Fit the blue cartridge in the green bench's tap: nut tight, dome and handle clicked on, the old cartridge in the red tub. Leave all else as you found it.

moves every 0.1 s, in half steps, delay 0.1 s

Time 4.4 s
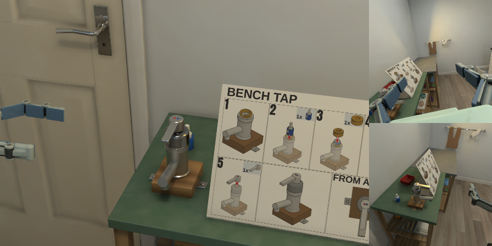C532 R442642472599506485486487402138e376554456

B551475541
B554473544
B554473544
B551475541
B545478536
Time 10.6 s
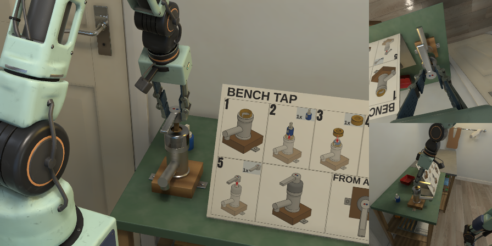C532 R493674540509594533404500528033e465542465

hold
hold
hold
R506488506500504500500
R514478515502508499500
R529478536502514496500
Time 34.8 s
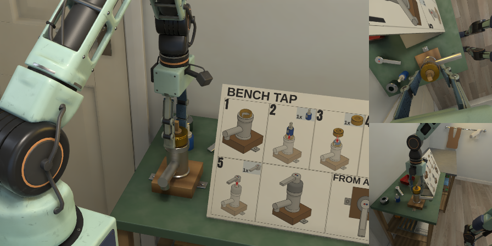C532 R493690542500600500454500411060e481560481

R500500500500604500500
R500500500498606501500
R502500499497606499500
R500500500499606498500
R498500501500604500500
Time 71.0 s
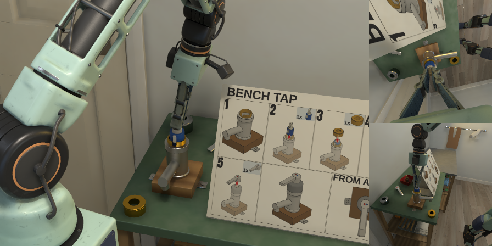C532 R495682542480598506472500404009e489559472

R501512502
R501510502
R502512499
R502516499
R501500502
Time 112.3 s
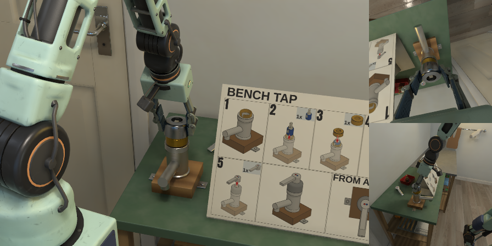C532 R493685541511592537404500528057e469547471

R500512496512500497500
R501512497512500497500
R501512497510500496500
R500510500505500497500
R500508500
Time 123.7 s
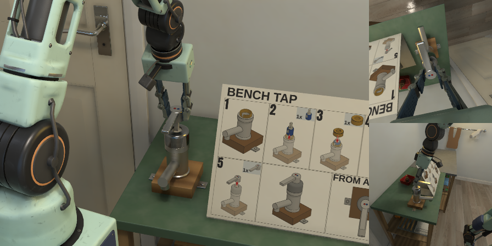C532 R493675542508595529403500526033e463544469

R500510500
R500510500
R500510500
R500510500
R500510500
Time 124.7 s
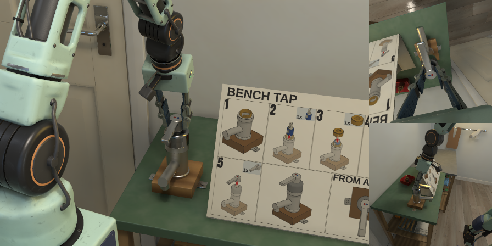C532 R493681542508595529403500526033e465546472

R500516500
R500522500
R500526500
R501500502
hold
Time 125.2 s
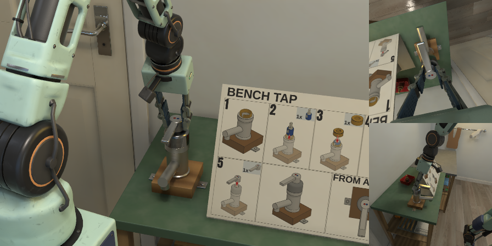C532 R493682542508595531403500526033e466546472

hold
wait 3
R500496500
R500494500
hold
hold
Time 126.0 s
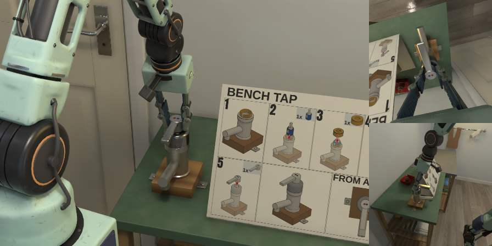C532 R493682542508595529403501526032e465546472

R499498498500500500500
hold
hold
hold
R500500500
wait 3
R500500500500500500519
hold
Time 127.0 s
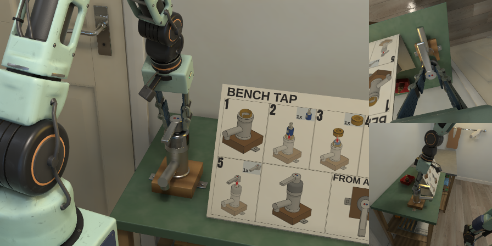C532 R493682542508595529403501526032e465546472

hold
hold
R499496498500500500538
R498478492501500502500
R496456486503500501500
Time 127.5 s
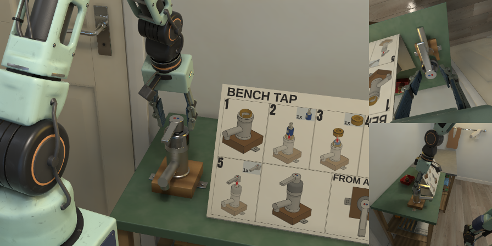C532 R493681541508595529403501526063e465546472

R493434474503500498500
R485424460504500495500
R479424447508502490500
R477434444512502488500
R481454453508502490500
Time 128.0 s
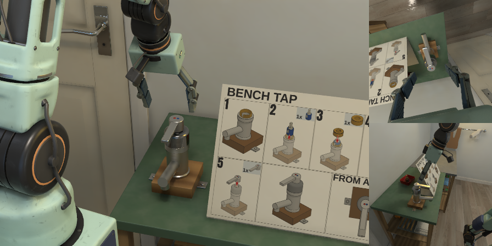C532 R489662531513593535404504527090e456535455

R487472468506502494500
R494488487
R500496496
hold
hold
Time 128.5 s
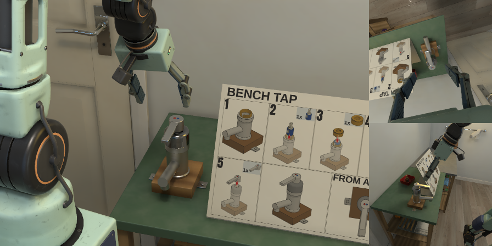C532 R487657525517591539404507528090e449531443

hold
hold
hold
hold
hold
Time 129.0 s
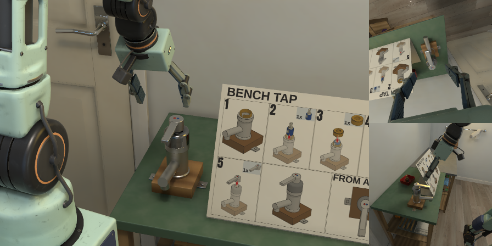C532 R487657525517591538404506528090e449531443

hold
hold
hold
hold
hold
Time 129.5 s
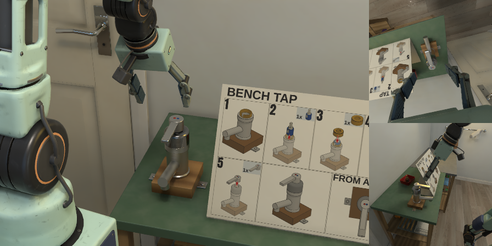C532 R487657525517591538404506528090e449531443

done
